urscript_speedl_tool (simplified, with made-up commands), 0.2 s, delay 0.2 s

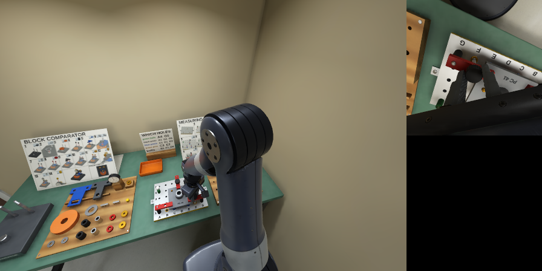R -43 645 345, 0 100 0, -57 0 -82, 27. Base. Camera 706, 0 61 79, 100 0 0

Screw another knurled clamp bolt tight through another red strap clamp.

speedl(in_tool([0.000, 0.000, 0.000, 0.00, 0.00, 0.00]), a=5)
rq_move(255)
set_base([0.000, 0.000, 0.00])
